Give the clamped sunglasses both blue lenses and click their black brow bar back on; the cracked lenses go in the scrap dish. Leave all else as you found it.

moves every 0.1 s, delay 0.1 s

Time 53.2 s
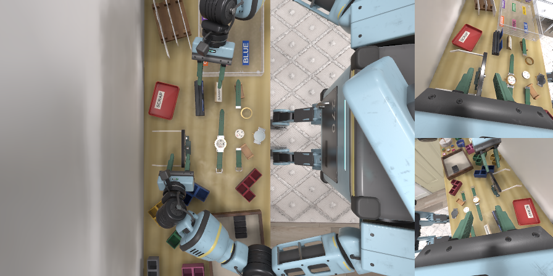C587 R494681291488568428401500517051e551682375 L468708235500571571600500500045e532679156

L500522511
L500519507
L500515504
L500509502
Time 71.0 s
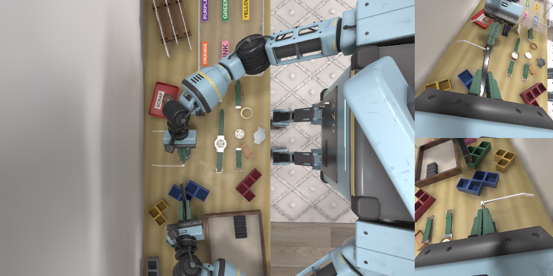C587 R468724230500570429400500499001e528689318 L472707194487571569598500519011e551676130

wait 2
R500492500
R500482500
R500473501
R499470504
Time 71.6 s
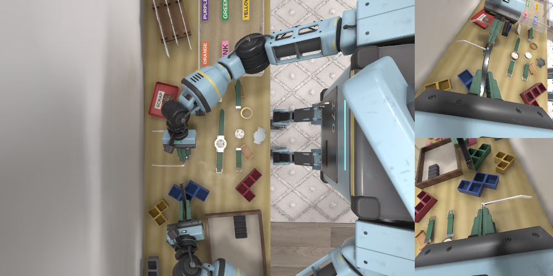C587 R468722230500570429400500499001e528688318 L472707194487571569598500519011e551676130

R492476516501502502500
R486487531503505504500
R481496542503507505500
R479499547503507506500
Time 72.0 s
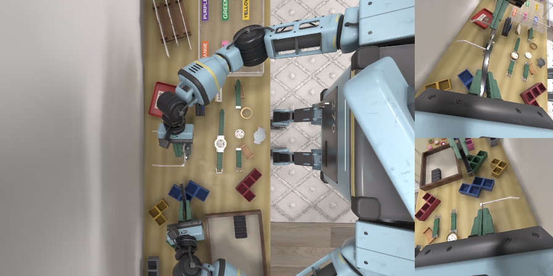C587 R465711237496572430400497503001e526685324 L472707194487571570598500519011e551676130

R479502549504507506500
R478503549504507506500
R478506548504507506500e507501523
R479510547504507506500e508503520
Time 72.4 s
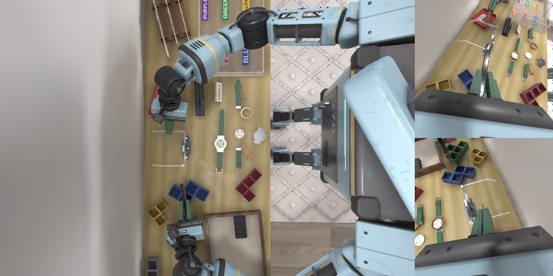C587 R455711258482574435402487513001e528684337 L472707194487571569598500519011e551676130

R480517545504507506500
R482522541503507505500
R487526531503505503500
R492526519502503502500
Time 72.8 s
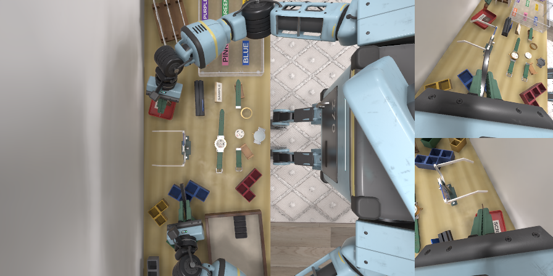C587 R448716275471575441405479521001e532686345 L472707194487571569598500519011e551676130

R495528510
R498527505
R500523501500500501500
R500519500
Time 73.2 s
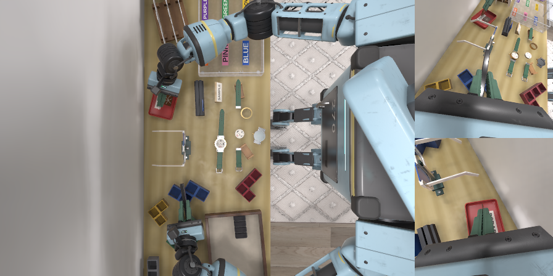C587 R444729283466576444406476524001e534689345 L472707194487571569598500519011e551676130

R500511500
hold
hold
R500500500500500500530
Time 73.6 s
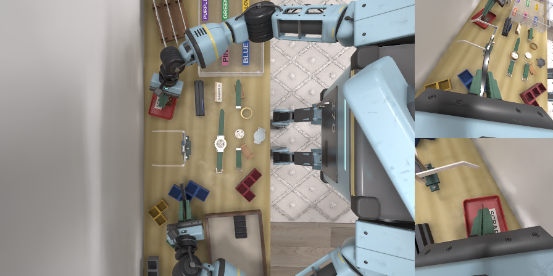C587 R444734283466575444406476524001e534690344 L472707194487571569598500519011e551676130

hold
R500500500
hold
R500499500
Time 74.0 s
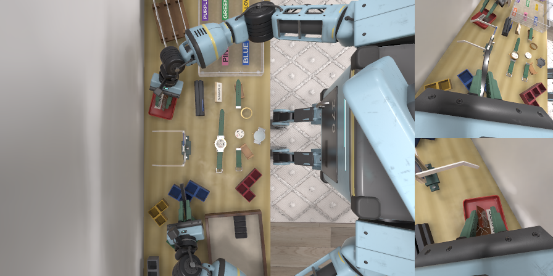C587 R444734283466575444406476524031e534690344 L472707194487571569598500519011e551676130

R500492500
R502484500500500499524
R509477500499498498500
R519476500498496497500
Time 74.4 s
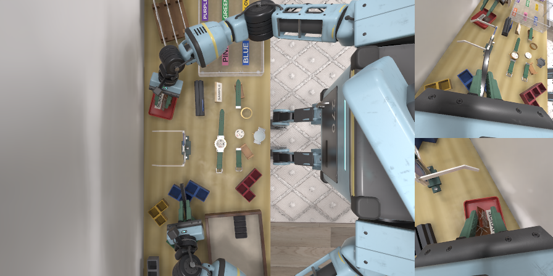C587 R444731283466575444406476524033e534689345 L472707194487571569598500519011e551676130

R533483501497493495500
R546492500495490493500
R552497500494489491500
R553498500495489491500
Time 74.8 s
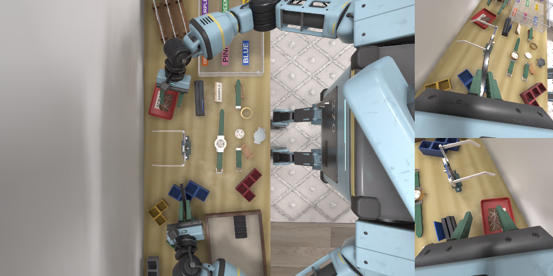C587 R455724283475575439403482518055e539690354 L472707194487571570598500519011e551676130

R550498501495489492500
R545498501495490492500
R535499500496492494500
R523499500497494496500
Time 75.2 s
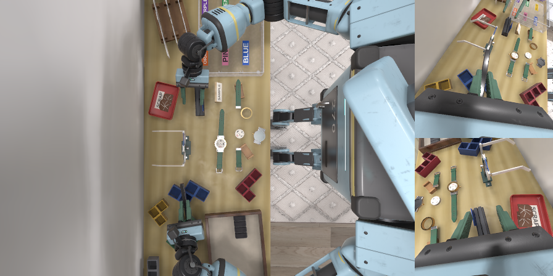C587 R479723283496572430400496502055e547692362 L472707194487571570598500519011e551676130

R511499500
R504500500
hold
hold
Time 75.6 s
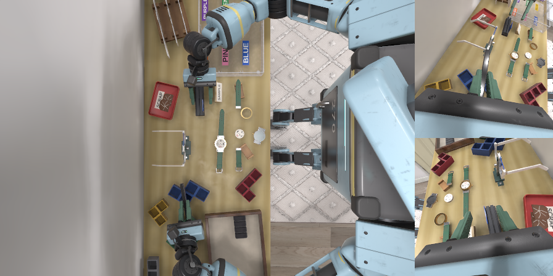C587 R485722283502570429400500497055e549692364 L472707194487571569598500519011e551676130

hold
R500505496500499500474
R501511493
R502517493
R501519496500499500500
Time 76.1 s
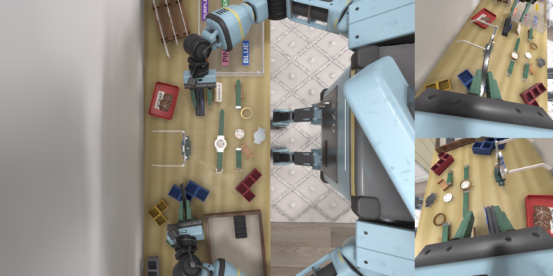C587 R485724283503570429400500496046e549693363 L472707194487571569598500519011e551676130

R501518498
R500514499
R500508500
hold
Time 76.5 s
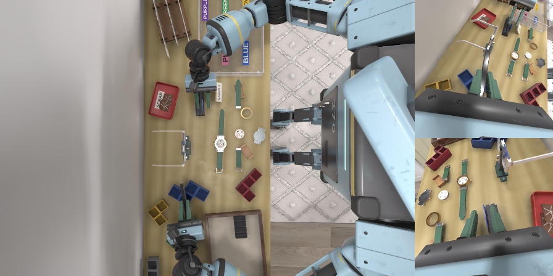C587 R486732281504570429400500495029e550696361 L472707194487571569598500519011e551676130

hold
R500500500500500500471
hold
hold
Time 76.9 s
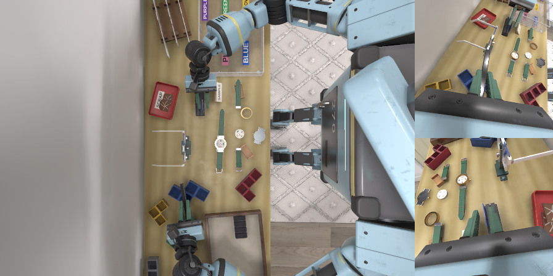C587 R486733281504570429400500495014e550696361 L472707194487571569598500519011e551676130

hold
hold
hold
R500490500
R499480499e498497501
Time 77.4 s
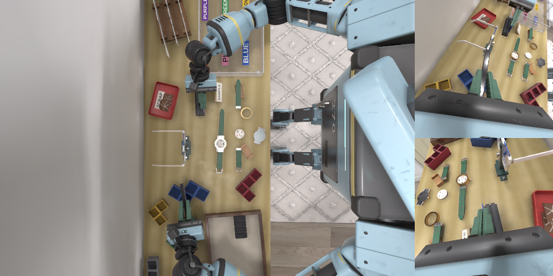C587 R486733281504570429400500495001e550696361 L472707194487571569598500519011e551676130

R498472496
R497470489
R491469475500501500500
R486472463
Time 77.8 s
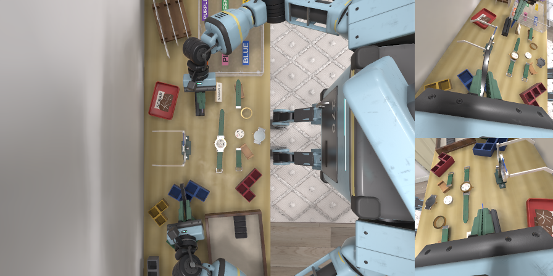C587 R485722279503570429400500495001e547694361 L472707194487571569598500519011e551676130

R483477455500501500500
R483481452500501500500
R483486450500501500500
R482490449500502500500
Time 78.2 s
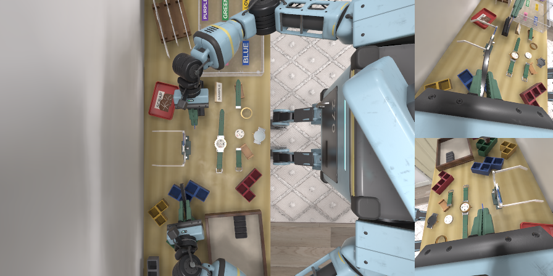C587 R479712263503570429400500496001e536690348 L472707194487571569598500519011e551676130

R481495448
R482499450500502500500
R485506459
R489511470
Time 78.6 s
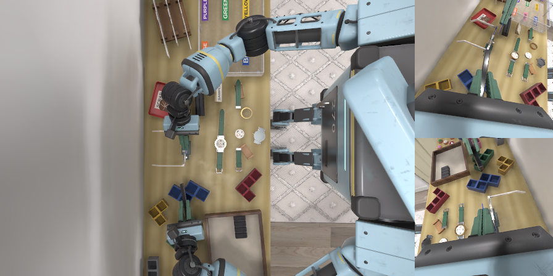C587 R471709239501570429400501499001e527686329 L472707194487571569598500519011e551676130

R494513484
R498513495
R500513501
R500510501
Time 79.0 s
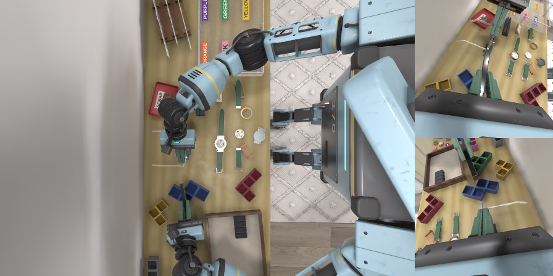C587 R468714230501570429400500499001e526685320 L472707194487571569598500519011e551676130

R499505500
hold
hold
hold
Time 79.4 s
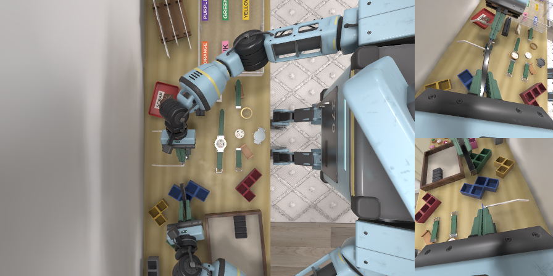C587 R468716230501570429400500499001e526686319 L472707194487571569598500519011e551676130

R500507500
R500514500
R501520500
R501522500
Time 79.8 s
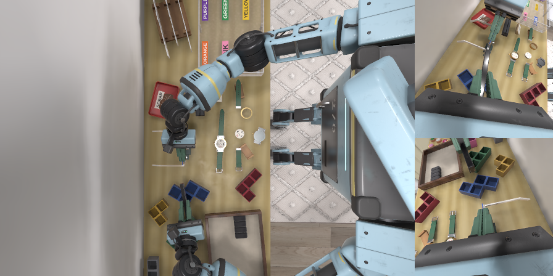C587 R468719230500570428400500499001e527687319 L472707194487571569598500519011e551676130

R501521500
R501518500
R501515500
hold
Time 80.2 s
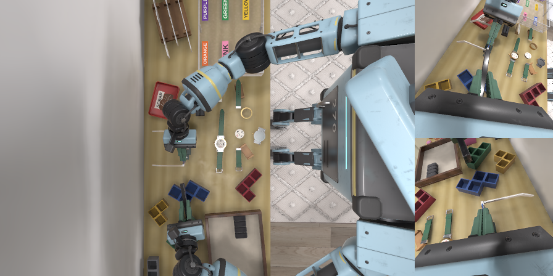C587 R468724230500569428400499499001e528689318 L472707195487571569598500519011e551676130

R501511500
R501507500
R501506500
hold
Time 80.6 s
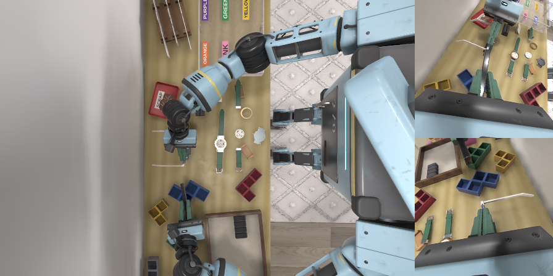C587 R468724230500569428400500499001e528689319 L472708194487571569598500519011e551676130

hold
hold
R501506500501500499530
hold
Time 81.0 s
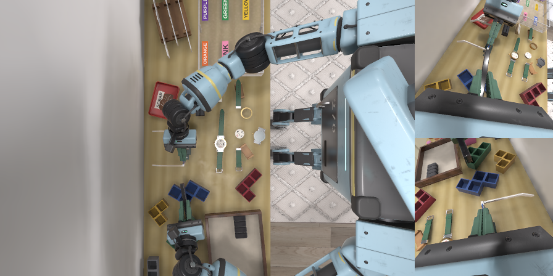C587 R468724230500569428400500499001e528689319 L472707194487571569598500519011e551676130

hold
hold
R500498500
R500492502
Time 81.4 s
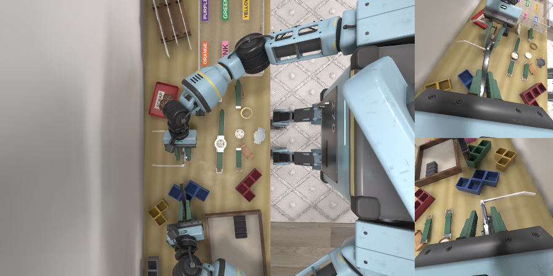C587 R468725230501570429400500499031e528689318 L472707194487571569598500519011e551676130

R500484505500500500539
R501477514
R503473524e501498523 L500501502
R505479535 L500502509500501500500
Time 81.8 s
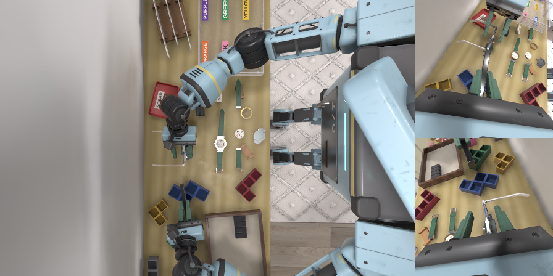C587 R468718234500570429400500499055e527687322 L472707194487571570598500519011e551676130

R508488543500500500500 L499503518500502500500
R508492548 L497505530500503500500
R508492549 L496506540500504500500
R508492548 L497508547500505500500
